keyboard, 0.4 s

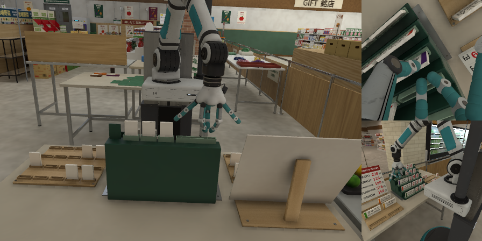R 110 332 869, -1 100 0, 0 0 -100, 18, tips 0 -17 147, 113 -37 129, 10 14 146, -10 14 147, -112 -36 130. Base. Camera 531, 1 34 94, 100 -4 0

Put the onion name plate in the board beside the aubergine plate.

> d82 f32 w30
